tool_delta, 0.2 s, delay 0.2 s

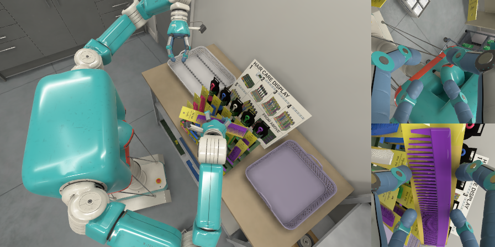R 126 590 309, 19 67 72, 87 -45 19, 61, tips 0 -37 122, 38 0 123, 0 37 123, -36 0 123. L -9 502 544, -1 71 -71, 70 -50 -51, 40, tips 0 27 124, 26 0 123, 0 -26 123, -26 0 124. Base. Camera 981, 3 89 46, 100 -4 0

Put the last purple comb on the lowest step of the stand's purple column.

R432485518469504561485t500523492i468500488m500469488r530500488 L506441480500500500520t500509499i511500499m500489500r489500500 B500500500
